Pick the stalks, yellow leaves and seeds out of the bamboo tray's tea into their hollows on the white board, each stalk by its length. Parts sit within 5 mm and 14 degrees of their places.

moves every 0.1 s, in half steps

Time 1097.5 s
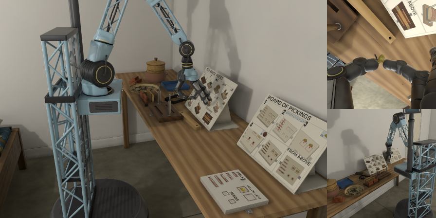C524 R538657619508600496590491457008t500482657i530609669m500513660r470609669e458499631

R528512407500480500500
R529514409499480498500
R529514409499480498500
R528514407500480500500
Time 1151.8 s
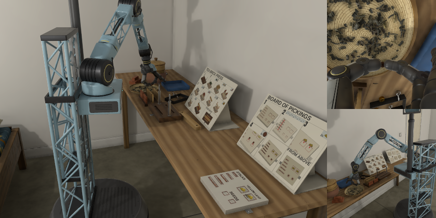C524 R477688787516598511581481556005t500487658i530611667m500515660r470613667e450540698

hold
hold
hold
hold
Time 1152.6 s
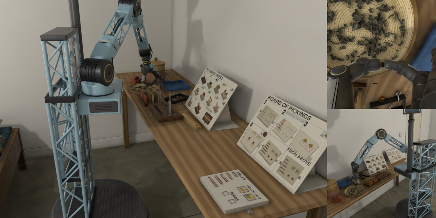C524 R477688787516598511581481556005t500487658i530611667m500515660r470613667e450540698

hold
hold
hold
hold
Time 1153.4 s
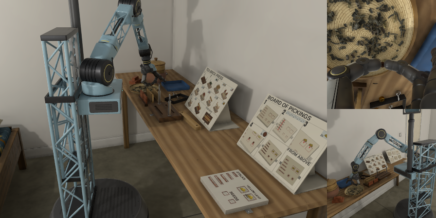C524 R477688787516598511581481556005t500487658i530611667m500515660r470613667e450540698

hold
hold
hold
hold
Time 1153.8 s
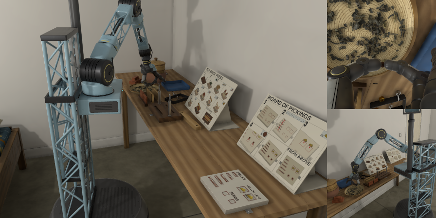C524 R477688787516598511581481556005t500487658i530611667m500515660r470613667e450540698

hold
hold
hold
hold
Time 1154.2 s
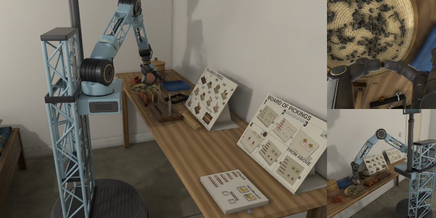C524 R477688787516598511581481556005t500487658i530611667m500515660r470613667e450540698

hold
hold
hold
hold
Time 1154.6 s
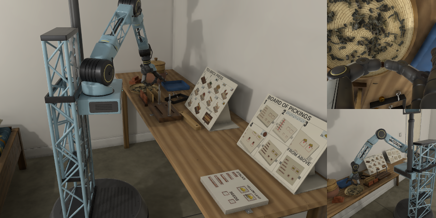C524 R477688787516598511581481556005t500487658i530611667m500515660r470613667e450540698

hold
hold
hold
hold
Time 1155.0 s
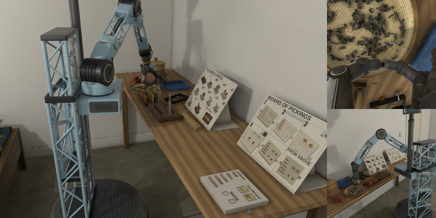C524 R477688787516598511581481556005t500487658i530611667m500515660r470613667e450540698

hold
hold
hold
hold
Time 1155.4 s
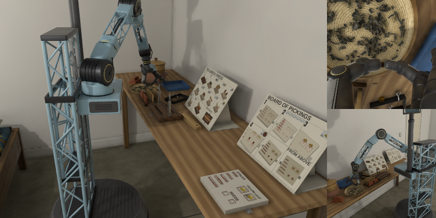C524 R477688787516598511581481556005t500487658i530611667m500515660r470613667e450540698

hold
hold
hold
hold
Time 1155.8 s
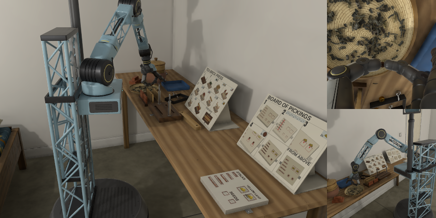C524 R477688787516598511581481556005t500487658i530611667m500515660r470613667e450540698

hold
hold
hold
hold
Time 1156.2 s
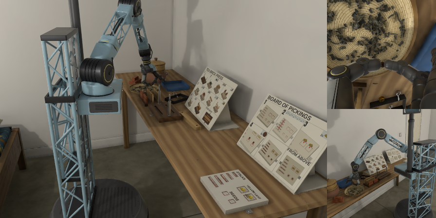C524 R477688787516598511581481556005t500487658i530611667m500515660r470613667e450540698

hold
hold
hold
hold
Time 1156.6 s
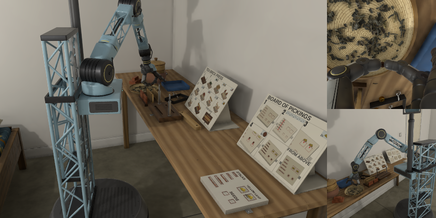C524 R477688787516598511581481556005t500487658i530611667m500515660r470613667e450540698

hold
hold
hold
hold
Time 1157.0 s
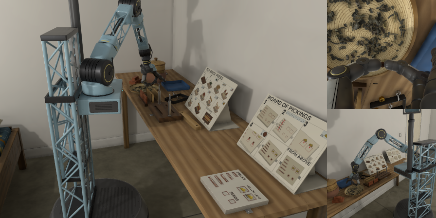C524 R477688787516598511581481556005t500487658i530611667m500515660r470613667e450540698

hold
hold
hold
hold
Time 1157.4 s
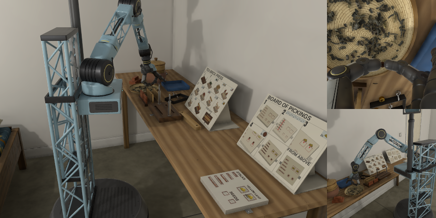C524 R477688787516598511581481556005t500487658i530611667m500515660r470613666e450540698

hold
hold
hold
hold
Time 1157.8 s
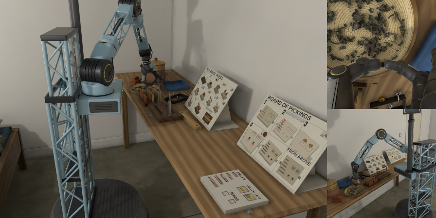C524 R477688787516598511581481556005t500487658i530611667m500515660r470613666e450540698

R488490503500504500500
R475484507500508500500
R452484513499514498500
R440494515499520498500
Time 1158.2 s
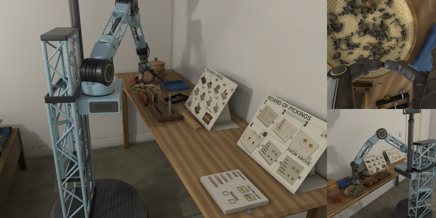C524 R471686789517598510585480549005t500487658i530611667m500515660r470613666e446539699

R434504518500524500500e451510520
R442512514500522500500e460514521
R460522511500514500500
R475530507500506500500
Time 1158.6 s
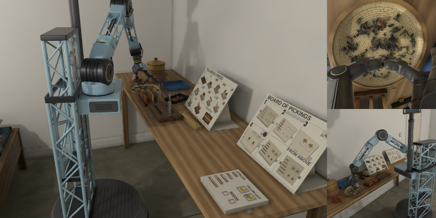C524 R460689792518598508590480538005t500487658i530611667m500515660r470613666e437541703

R490538503
R498536501
R499530498
R499522498
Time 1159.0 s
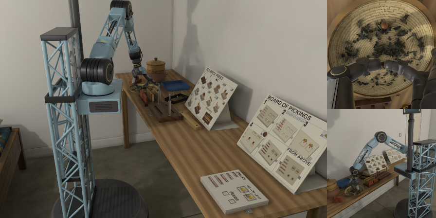C524 R460696792518598507591481538005t500487658i530611667m500515660r470614666e436546706

R499514498
R500510500
R500508500
R500506500
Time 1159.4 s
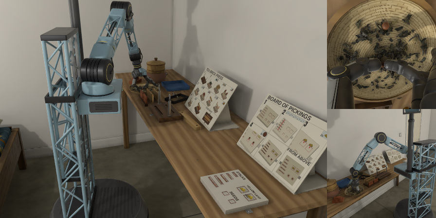C524 R460698792518598507591480538005t500487658i530611667m500515660r470614666e436548707

hold
hold
hold
hold
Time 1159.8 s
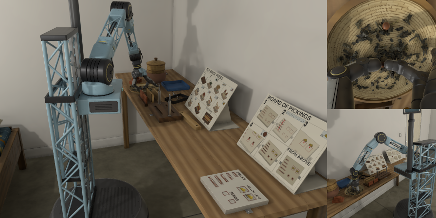C524 R460698792518598508591480538005t500487658i530611667m500515660r470614666e436548708

hold
hold
hold
hold
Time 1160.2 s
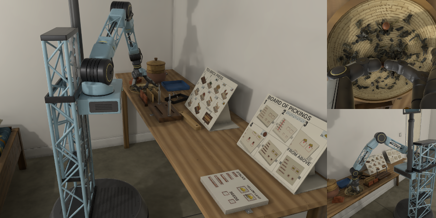C524 R460698792518598508591480538005t500487658i530611667m500515660r470614666e436548708

hold
hold
hold
hold
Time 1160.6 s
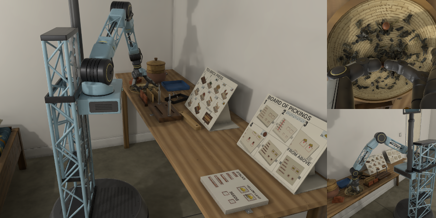C524 R460698792518598508591480538005t500487658i530611667m500515660r470614666e436548708

Rr500504496
Rt500498499i500505497m500499499r500505496
Rt500494500i500511492m500502500
Rt500492500i500512490m500504500r500513489
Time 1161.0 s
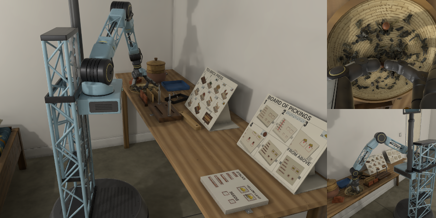C524 R460699792518598508591480538009t500484658i530619662m500516660r470616665e436548708

Rt500492500i500507494r500511491
Rt500494500i500504496m500502500
Rt500495500i500504496r500502498
hold
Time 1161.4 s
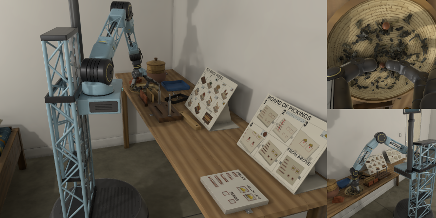C524 R460698792518598508591481538018t500478657i530622660m500519660r470625657e436548708

Ri500504496
Rt500500501
Ri500505496
Rt500501501
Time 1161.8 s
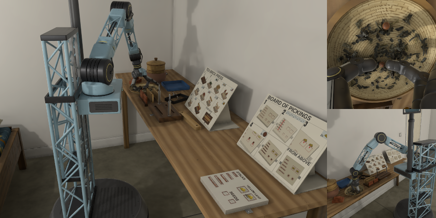C524 R460698792518598508591481538018t500477658i530624658m500519660r470625657e436548708

Rt500501501i500502498
Rt500501501
Rt500501501
hold
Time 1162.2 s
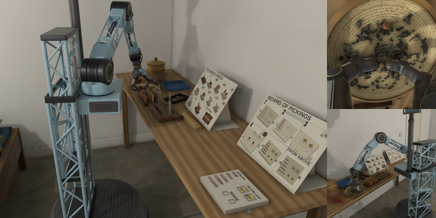C524 R460698792518598508591481538017t500478658i530625657m500519660r470625657e436548708

Rt500501500
hold
hold
hold
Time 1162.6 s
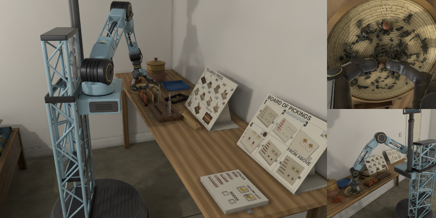C524 R460698792518598508591481538017t500479658i530625657m500519660r470625657e436548708

hold
hold
hold
hold
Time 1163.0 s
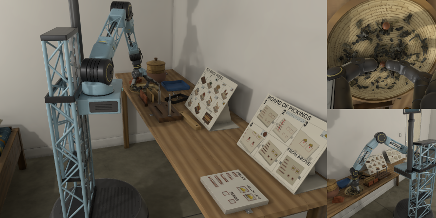C524 R460698792518598508591481538017t500479658i530625657m500519660r470625657e436548708

hold
hold
hold
hold
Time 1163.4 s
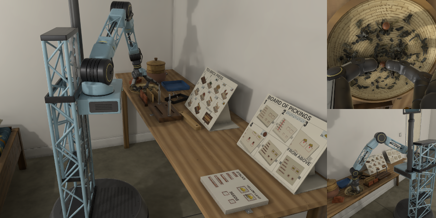C524 R460698792518598508591481538017t500479658i530625657m500519660r470625657e436548708

hold
hold
R499498498
R499494498
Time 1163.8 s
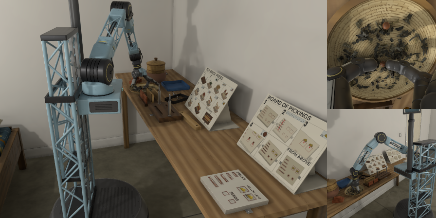C524 R460698792518598507591481538017t500479658i530625657m500519660r470625657e436548707

R502492499
R504492499
R508496498
R507498496
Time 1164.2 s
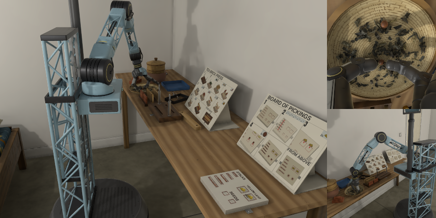C524 R461697792518598508591480538017t500479658i530625657m500519660r470625657e436547707

R505504496
R504508499
hold
hold
